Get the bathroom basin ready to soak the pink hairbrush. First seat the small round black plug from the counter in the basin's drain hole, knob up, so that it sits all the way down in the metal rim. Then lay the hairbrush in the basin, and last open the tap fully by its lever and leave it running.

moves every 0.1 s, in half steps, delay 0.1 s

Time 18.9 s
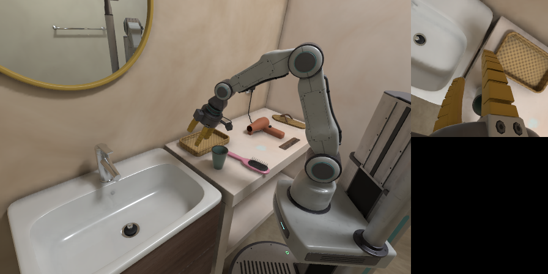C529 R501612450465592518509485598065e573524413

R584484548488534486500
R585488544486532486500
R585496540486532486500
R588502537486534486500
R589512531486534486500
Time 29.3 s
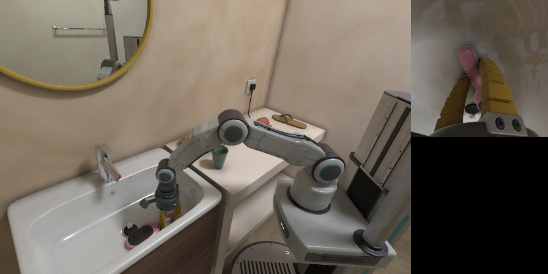C529 R475678397501600500566500425042e524573397

hold
hold
R502496502500498502500
R502486502
R502472502
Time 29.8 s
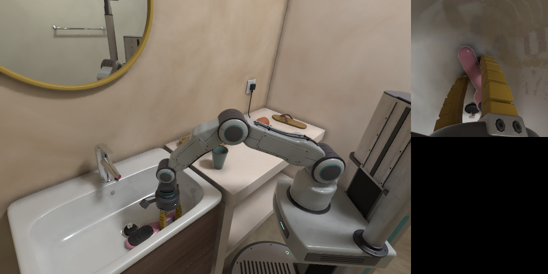C529 R475678397500600500566500425050e525572397

R502472502
R500484502
hold
hold
hold
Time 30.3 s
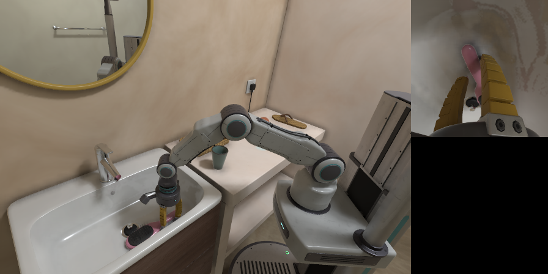C529 R475673397500600500566500425050e526569397

hold
hold
R502498500
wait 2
R502500502
hold
R500496502500500500505
R500480502500500502500
R498458502499498504500
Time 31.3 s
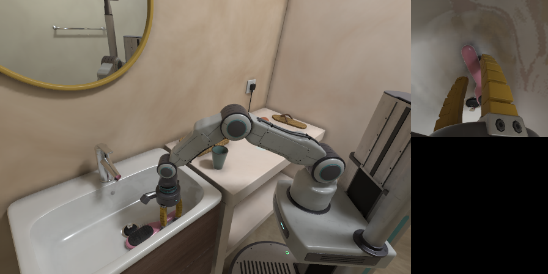C529 R476673397500600500566500425050e526568398

R490432501500496512500
R482414501499496518500
R474402500501494524500
R465400501502492529500
R459402502501490533500
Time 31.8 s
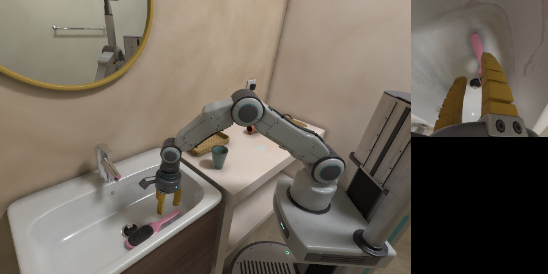C529 R472655397487599500568509427056e533555398

R455406504503490535500
R453410503503490535500
R451414505503492535500
R449416507503492535500
R445416506505492535500
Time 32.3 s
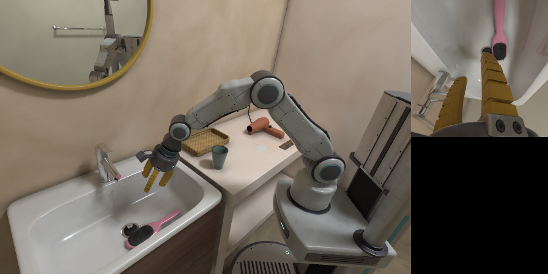C529 R460630398457590500568533434056e544542398

R440416508505492535500
R436416511505494535500
R435420515506496531500
R435424517506496527500
R441438520505498523500
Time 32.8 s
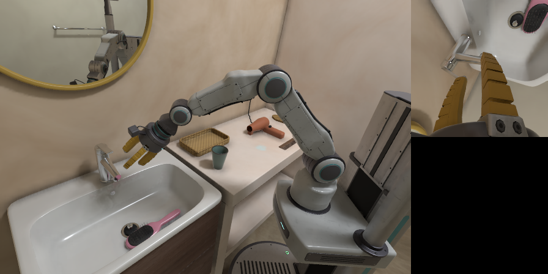C529 R443607400431573501558556440056e547538399

R448454523504500517500
R458470526503502510500
R468484524501502506500
R484492516
hold
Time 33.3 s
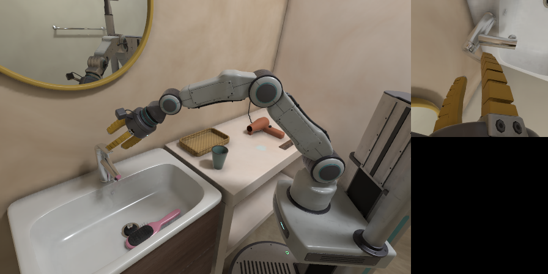C529 R431596406423563504550565442056e543543401

hold
hold
hold
R494514501
R488528502
R477542503
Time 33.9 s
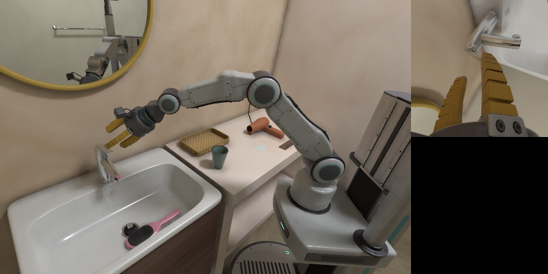C529 R429597406422563504549565442056e542544401

R473544502
R473540502
R475530503
R481518503
R490510503
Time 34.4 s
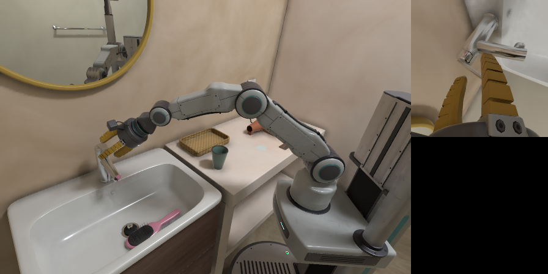C529 R423607407422563504550565442056e535553401

R496504501
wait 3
R502498502500500500460
R502498502500500500460
R500498502500500500460
hold
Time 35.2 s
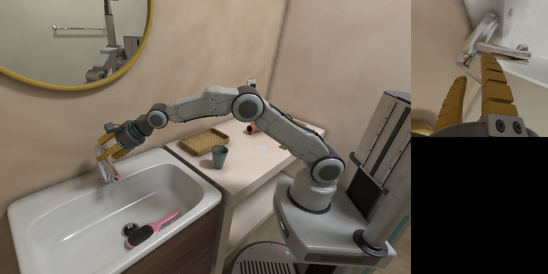C529 R421609407422563504550565442056e533555401

hold
R502500500500500500460
R504500503498500500460
R503500505498502500490
R505502505498500500490
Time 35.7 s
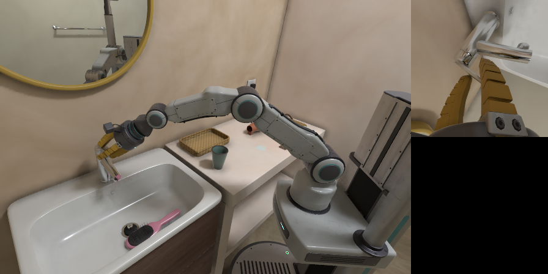C529 R420608406422562504549565443031e533555401

R508506503500500498490
R508510499500498498470
hold
hold
hold
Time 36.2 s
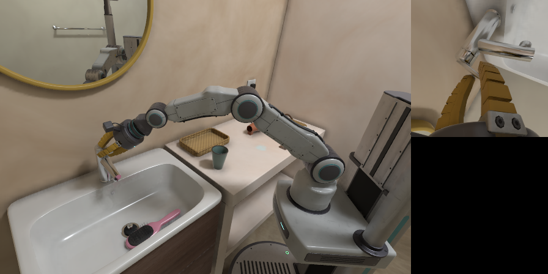C529 R420607406421562504548566442020e533555401

R501498504500500500500
hold
hold
hold
R506500503
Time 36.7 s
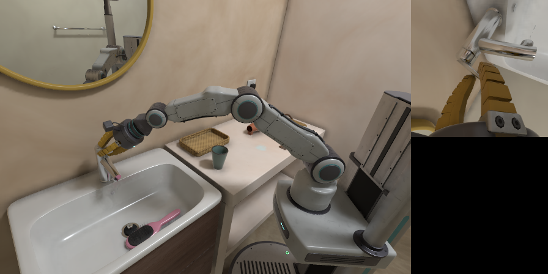C529 R420607407421561504547566441017e533555401

hold
hold
R500490512501500492500
R497480520502500486500
R494472527502500486500
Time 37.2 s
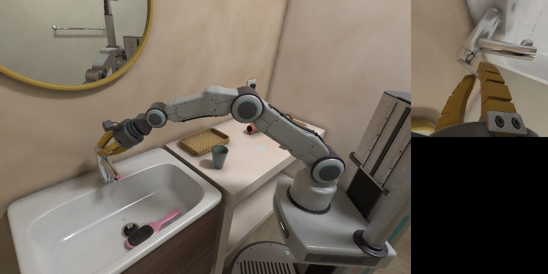C529 R420607407422563504548564441017e532556401

R494470529506498489500
R496474528
R501480524
R503488521
R505490519
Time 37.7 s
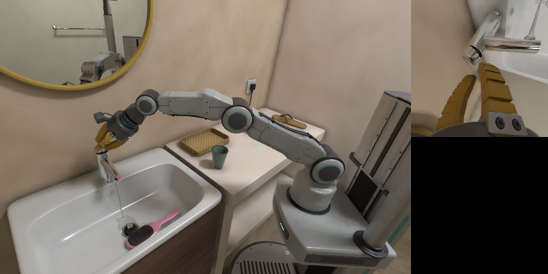C529 R418603409429570505554559440015e528564403

hold
R505498509500500500500
hold
hold
hold
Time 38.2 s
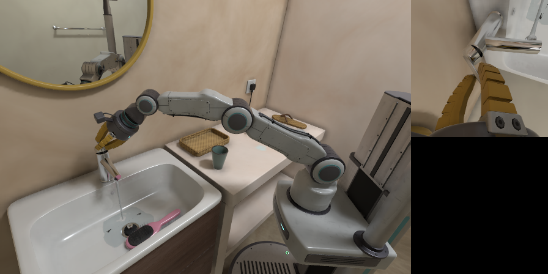C529 R418603409429570505554560441015e528565403

hold
R505498509500500500539
hold
hold
hold
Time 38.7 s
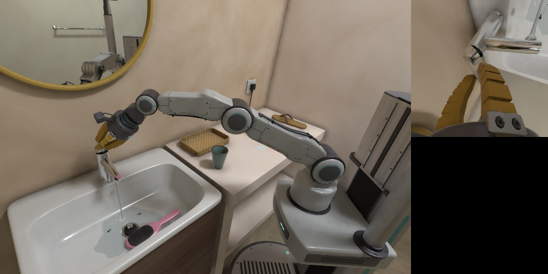C529 R418603409429570505554559441015e528565403

R505498511
hold
R499498494
R499500492
R503496494
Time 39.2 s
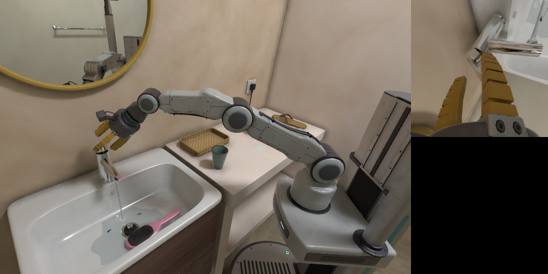C529 R418603411429570505554559441058e528565403

R511484495502498502500
R525472493
R540462485500498502500
R551452479500496502500
R562446474500496500500
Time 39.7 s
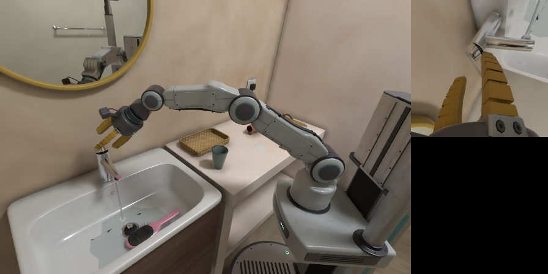C529 R423598408428569504554560442059e533555402

R562444472500496498500
R558448472500496498500
R548458476500496498500
R537468483
R524480487500498500500
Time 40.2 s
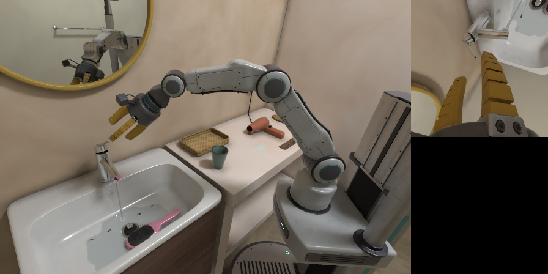C529 R438584401428569502557561444059e548538399

R511490491
R505496497
hold
hold
hold
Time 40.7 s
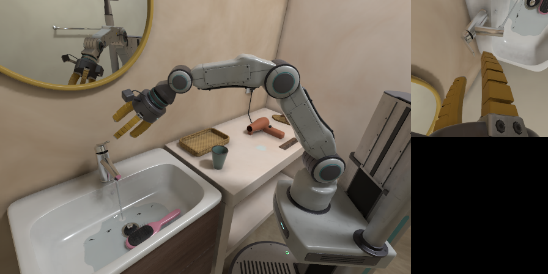C529 R441582399427569501557561445059e552535398

hold
hold
hold
hold
hold
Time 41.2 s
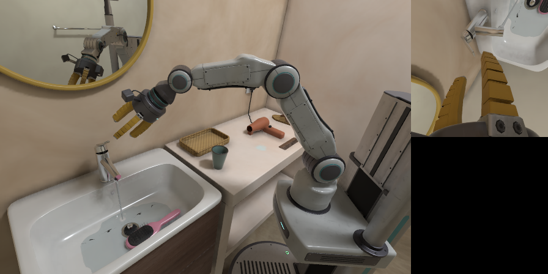C529 R441582399428569501557561445059e551535398

hold
hold
hold
hold
hold
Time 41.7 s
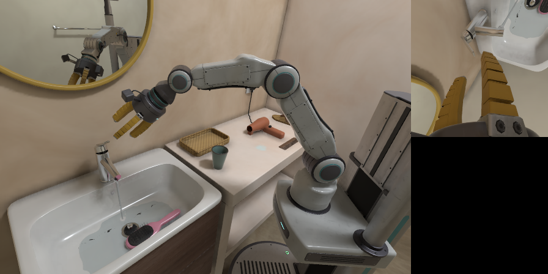C529 R441582399428569501557561445059e551535398

hold
hold
hold
hold
hold
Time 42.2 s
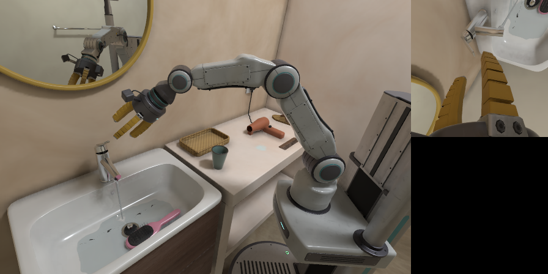C529 R441582399428569501557561445059e551535398

hold
hold
hold
hold
hold
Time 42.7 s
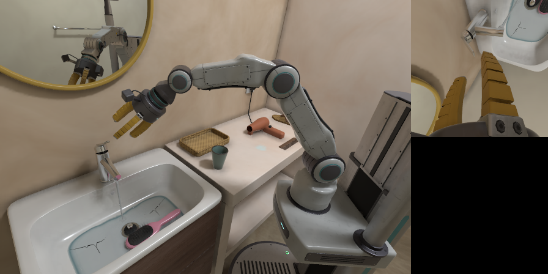C529 R441582399428569501557561445059e551535398

hold
hold
hold
hold
hold
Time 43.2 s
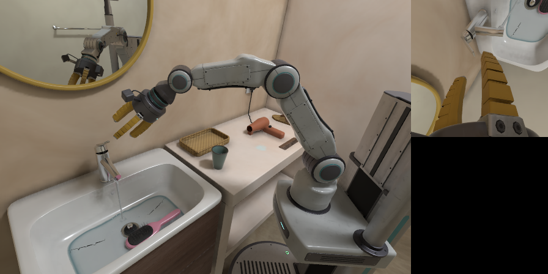C529 R441582399428569501557561445059e551535398

done
